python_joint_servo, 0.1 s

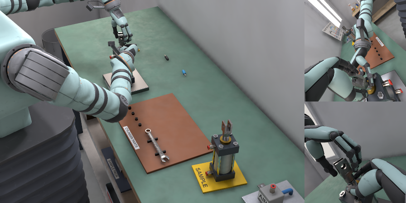R joints 41 2 -50 63 9 -15 110, 525 175 184, 8 95 -31, 100 -8 0, 6, tips 13 27 104, 13 53 105, 5 38 53. L joints 55 45 -46 73 123 -86 -32, 524 177 225, 0 0 -100, -10 100 0, 41, tips 13 -12 104, 18 -66 105, 3 -66 105. Torso joints 425. Base. Camera -271 -1055 1066, 47 62 -62, 78 -62 -3
right.servo_j([0.719, 0.043, -0.866, 1.106, 0.165, -0.253, 1.927])
right.gripper.move(0.006)
right.move_thumb(0.013, 0.027, 0.104)
right.move_index(0.013, 0.053, 0.105)
right.move_middle(0.005, 0.038, 0.053)
left.servo_j([0.962, 0.789, -0.801, 1.280, 2.141, -1.494, -0.565])
left.gripper.move(0.041)
left.move_thumb(0.013, -0.012, 0.104)
left.move_index(0.018, -0.066, 0.105)
left.move_middle(0.003, -0.066, 0.105)
torso.move(0.425)
base.move(0.000, 0.000, 0.000)

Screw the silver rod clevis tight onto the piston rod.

right.servo_j([0.719, 0.045, -0.867, 1.107, 0.167, -0.252, 1.927])
right.gripper.move(0.000)
right.move_thumb(0.014, 0.043, 0.098)
right.move_index(0.016, 0.036, 0.099)
left.servo_j([0.903, 0.892, -0.844, 1.521, 1.800, -1.184, -0.079])
